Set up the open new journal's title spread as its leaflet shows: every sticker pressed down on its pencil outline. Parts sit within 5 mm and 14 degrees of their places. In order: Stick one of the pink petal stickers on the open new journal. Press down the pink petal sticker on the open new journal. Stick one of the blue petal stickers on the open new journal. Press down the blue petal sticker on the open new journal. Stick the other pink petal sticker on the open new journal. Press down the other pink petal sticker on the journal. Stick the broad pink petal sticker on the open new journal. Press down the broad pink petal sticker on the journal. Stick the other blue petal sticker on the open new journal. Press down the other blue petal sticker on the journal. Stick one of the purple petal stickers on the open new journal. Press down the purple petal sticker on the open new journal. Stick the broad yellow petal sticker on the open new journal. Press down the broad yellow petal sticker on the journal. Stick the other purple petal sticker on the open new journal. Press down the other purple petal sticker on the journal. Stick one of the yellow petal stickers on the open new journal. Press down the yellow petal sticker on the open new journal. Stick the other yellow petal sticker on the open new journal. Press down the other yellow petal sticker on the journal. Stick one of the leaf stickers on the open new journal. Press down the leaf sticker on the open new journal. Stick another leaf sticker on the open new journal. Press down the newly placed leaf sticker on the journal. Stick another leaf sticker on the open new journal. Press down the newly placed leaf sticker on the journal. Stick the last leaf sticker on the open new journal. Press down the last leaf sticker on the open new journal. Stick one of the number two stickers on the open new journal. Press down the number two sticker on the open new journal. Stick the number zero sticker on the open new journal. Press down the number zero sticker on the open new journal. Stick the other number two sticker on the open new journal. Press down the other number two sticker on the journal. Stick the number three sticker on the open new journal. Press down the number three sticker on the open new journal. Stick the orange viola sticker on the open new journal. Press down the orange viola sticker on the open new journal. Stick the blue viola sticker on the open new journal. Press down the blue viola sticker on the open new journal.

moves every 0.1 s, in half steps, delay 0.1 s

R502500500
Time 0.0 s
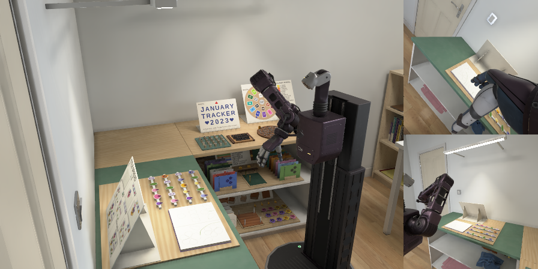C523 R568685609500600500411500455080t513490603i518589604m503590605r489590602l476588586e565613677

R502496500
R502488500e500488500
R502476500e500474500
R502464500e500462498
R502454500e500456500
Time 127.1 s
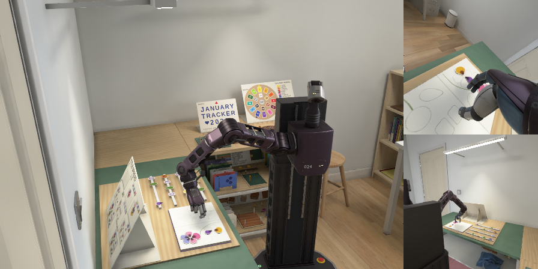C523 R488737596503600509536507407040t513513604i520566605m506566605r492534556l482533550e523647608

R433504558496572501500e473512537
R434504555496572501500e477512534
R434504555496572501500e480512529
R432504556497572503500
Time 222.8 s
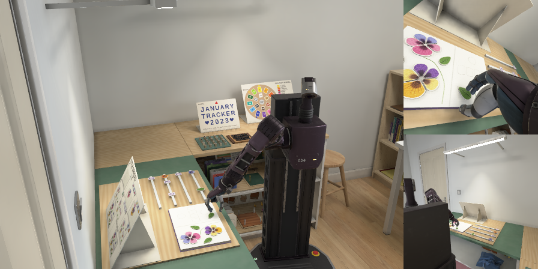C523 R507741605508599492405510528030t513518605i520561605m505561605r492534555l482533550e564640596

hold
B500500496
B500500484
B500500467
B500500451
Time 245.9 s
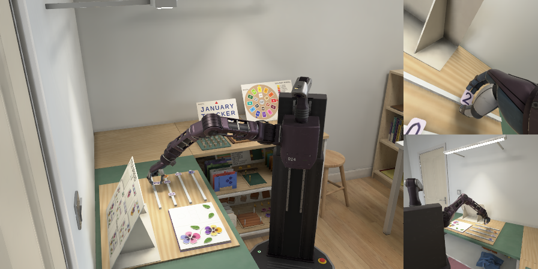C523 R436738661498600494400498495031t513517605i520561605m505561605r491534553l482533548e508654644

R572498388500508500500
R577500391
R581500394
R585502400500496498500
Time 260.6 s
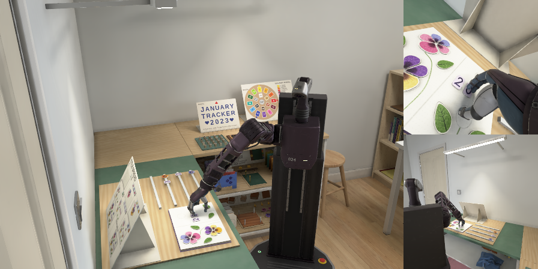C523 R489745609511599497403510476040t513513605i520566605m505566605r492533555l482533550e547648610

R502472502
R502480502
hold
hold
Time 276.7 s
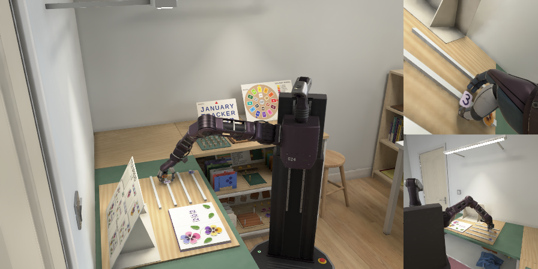C523 R446747684500600495404498473041t513513604i519566605m505566605r492534555l482533549e501660658

hold
hold
R504500499t500505501i501496501m500495500
hold
Rt500505500i500495500m500495500
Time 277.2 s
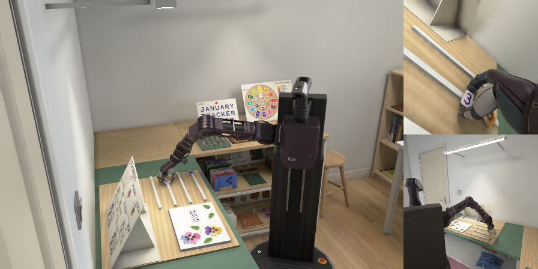C523 R445748684500600495404498474039t513513604i519566605m505565605r492534555l482533549e500661659

Rt500501500i500499500m500499500
Rt500504499i500498499m500498499r500500499
Rr500500498l501500499
hold
Rl500500498
Rr500501499l500500499
Rm500498500
R502494500
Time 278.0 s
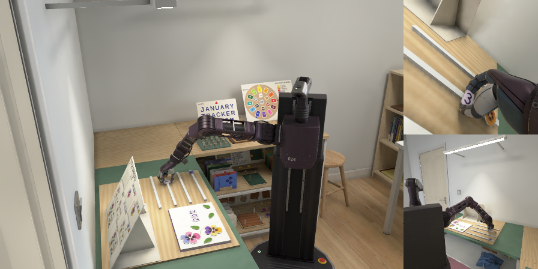C523 R445749684500600495404498473031t513517605i520561605m505561605r492534553l482533548e500661659

R502488500
R502482500
R502480500
R502486500
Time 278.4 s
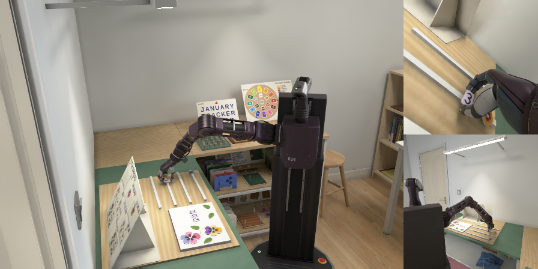C523 R445746684499600495404498473031t513517605i520561605m505561605r492535553l482533548e501660658

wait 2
R502498500
hold
R506494490
R515486476
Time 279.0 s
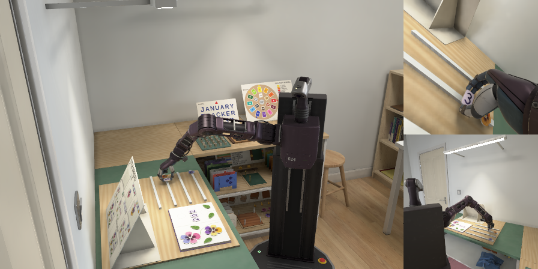C523 R445745684500600495404498474031t513517605i520561605m505561605r492535553l482533548e501659658

R529478453
R542476429e532462448
R553482405500500498500
R564488388
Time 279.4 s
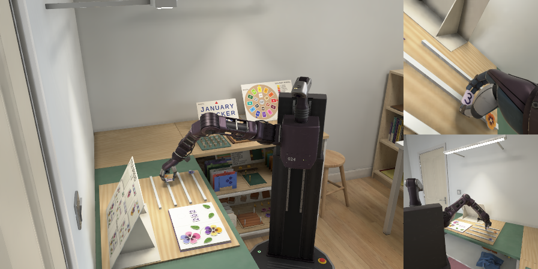C523 R450742676499600495404498474031t513517605i520561605m505561605r492535553l482533548e505654650

R572494378
R575498373500500500500e572482409
R573500374e578486416
R570504378e580492423
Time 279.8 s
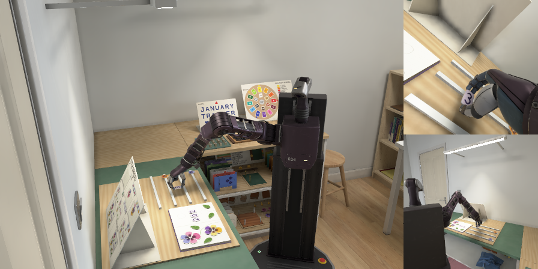C523 R463740652499600495404498474031t513517605i520561605m505561605r492535553l482533548e518648632

R563510392
R554516410
R541518434
R528518457
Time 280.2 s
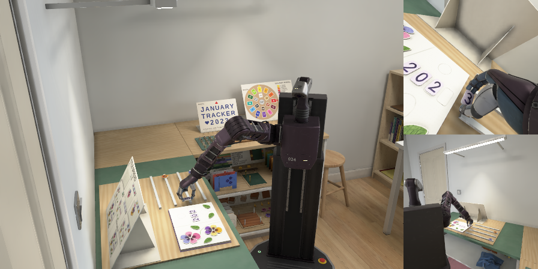C523 R476742629499600495404498474031t513517605i520561605m505561605r492535553l482533548e534649617

R515516474498500498500
R508514490
R502510500
R500506502
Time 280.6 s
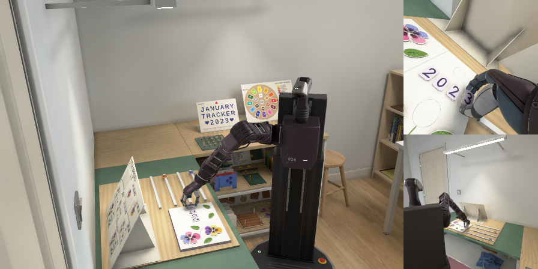C523 R479746622500600494403499474031t513517605i520561605m505561605r492535553l482533548e538652613

R502504502
hold
hold
hold
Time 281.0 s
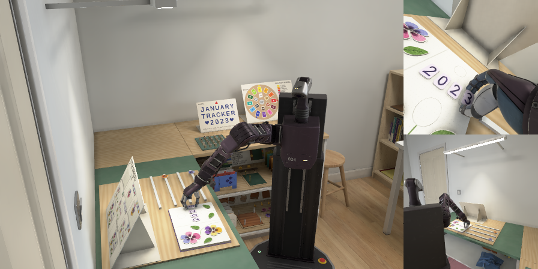C523 R479747623500600494403499474031t513517605i520561605m505561605r492535553l482533548e538653612

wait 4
R500498502
hold
hold
hold
Rt500501500
Rt499500500i500499500m500499500
Rt500498500i500502500m500502500
Rt500496500i500505500m500505500
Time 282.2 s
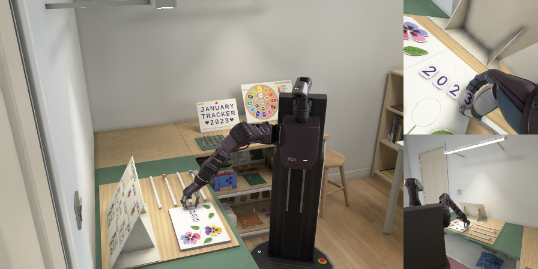C523 R479747623500600494403499474032t513517605i520561605m505561605r492535553l482533548e537653613

hold
Ri500502500r500500501l500500501
hold
Rr500500502
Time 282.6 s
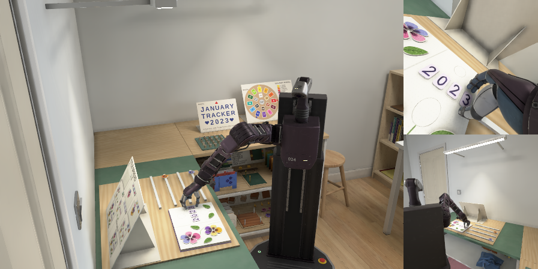C523 R479747623500600494403499474040t513513605i520565605m505566606r492534554l482533549e537653613

R502496502i500500501l500500501
R502490502
R511486504503500495500i500501500r500499501l500500501
R524488507505500487500
R531492510504500483500e488458529
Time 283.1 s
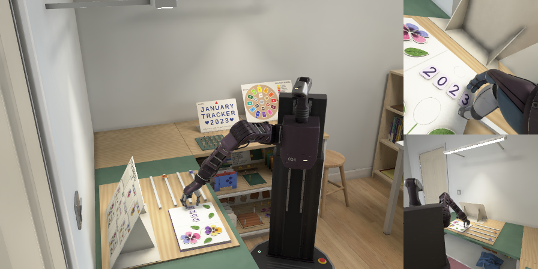C523 R480745623503600495403501474040t513513605i520566605m505566606r492534555l482533550e538651613

R526496509503500487500e485468526
R516502507502500491500e489486515
R509512504e492504502
R504514501
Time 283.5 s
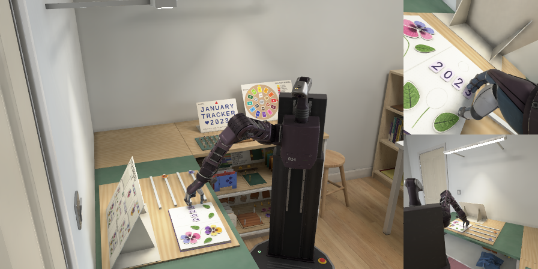C523 R485745625511599497404510474040t513513605i520566605m505566606r492534555l482533550e536645617

R502508500
R502500502
R502490502
R502478502m501500501
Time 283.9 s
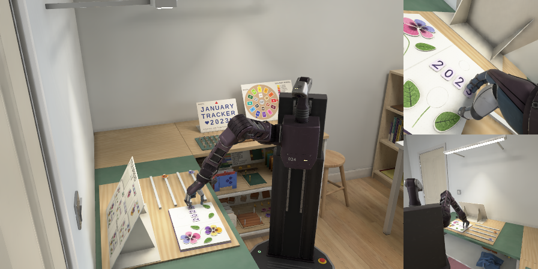C523 R485746625511599497404510474040t513513605i520566605m505566605r492534555l482533550e536646617

R502468500
R504472499
R502480500
hold
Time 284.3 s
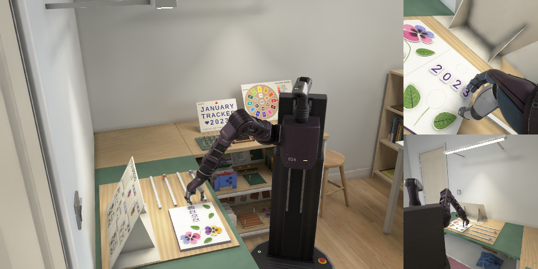C523 R485741625511599497404510474040t513513605i520566605m506566606r492534555l482533550e537641619

hold
R502498502
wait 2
R493490516t500499500m499501499
R481484535500500502500
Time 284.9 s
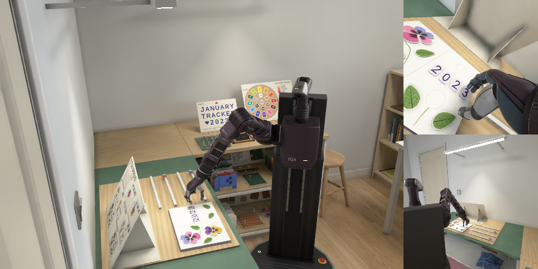C523 R485740625511599497404510474040t513513605i520566605m506566606r492534555l482533550e537640620

R466480563
R455484585499500504500e444492553
R443490606499500506500e430502564
R436498620499500506500e422512574
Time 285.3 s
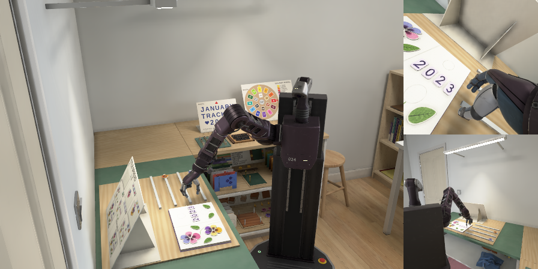C523 R479737636510599497404509474041t513512605i520566605m505567605r492534555l482533550e530638628

R431502627499500506500
R431506627499500506500
R431506627499500506500
R431508627499500506500e438538593
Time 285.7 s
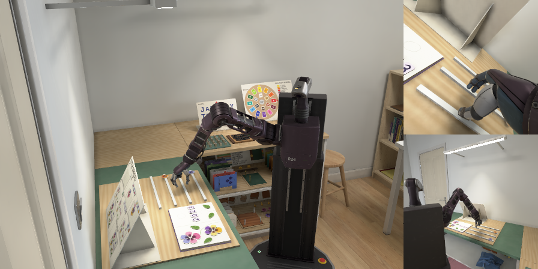C523 R465737661506600496404505474042t513512605i520566605m505567605r492534555l482533550e515641644

R433510623499500506500e447544593
R435514616500500508500e454552588
R446518600499500506500
R458520579499500506500
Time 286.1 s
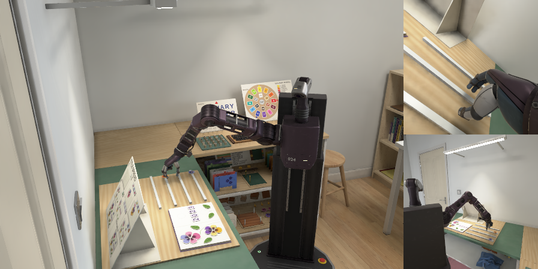C523 R451740687503600495404501473042t513512605i520566605m505567605r492534555l482533550e504650662

R472518551
R482514530
R491508514
R497504507
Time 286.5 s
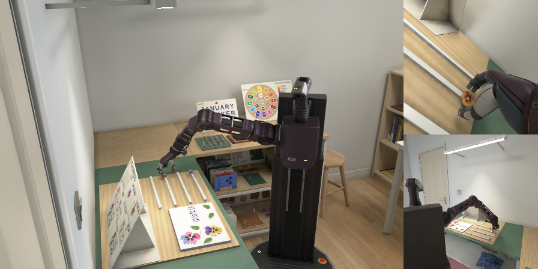C523 R444744699501600495404499473042t513512605i520566605m505567605r492534555l482533550e500658672

hold
R500500500
hold
hold
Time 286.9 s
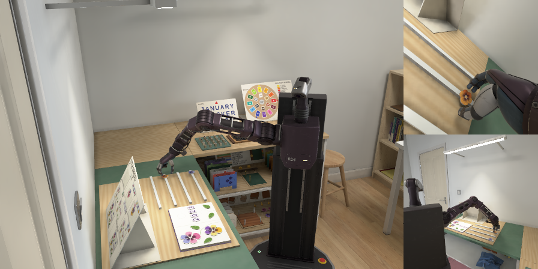C523 R443745700500600495404499473042t513512605i520566605m505567605r492534555l482533550e499659673

hold
hold
R503498497
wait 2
R502498498
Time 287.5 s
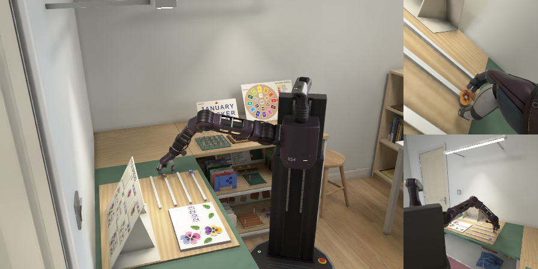C523 R443745700500600495404499473042t513512605i520566605m505567605r492534555l482533550e499659673

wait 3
R494506499498502500500
R487512499498504500500
R490518500
R496516499500502502500
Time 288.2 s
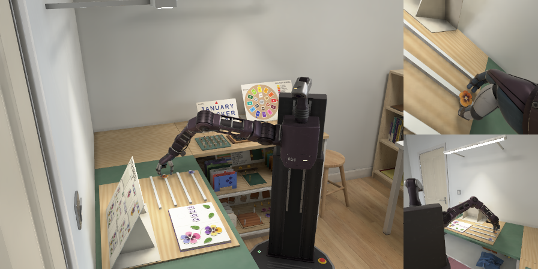C523 R442746700500600494403498474042t513512605i520566605m505567605r492534555l482533550e499660674

R500510498
hold
hold
hold
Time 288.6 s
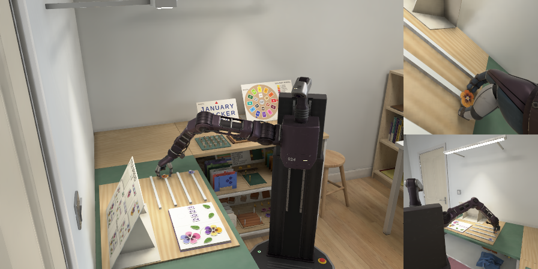C523 R441748700499600494403498475042t513512605i520566605m505567605r492534555l482533550e498662675

Rt500505500i500495500m500496500
R502500500
Rt500505500i500495500m500496500
Rt500504499i500496500m500496500
Rt500501499i499500500m501500500
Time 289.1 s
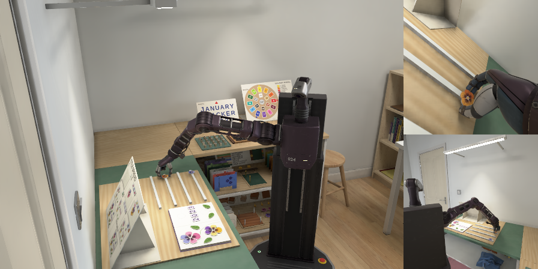C523 R441749700499600494403498475033t513516605i520561605m505563605r492534555l482533550e498662675

Rt500503499i499500500r500500499l501500499
Ri500499500m500501500r500500498
R502498500t500503500m500499500l500500498
Ri500498500
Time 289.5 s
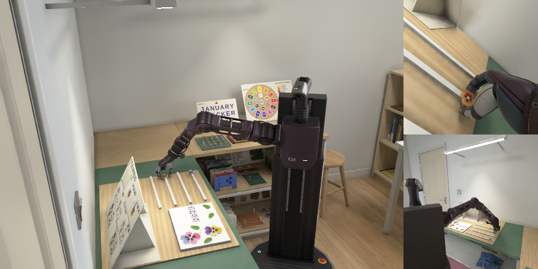C523 R441749700499600494403498475032t513517604i520562605m505563605r492534554l483533549e498662675

Rm500499500r500501499
R502494500
R502488498t500503500i500498500
R502482498r500500499
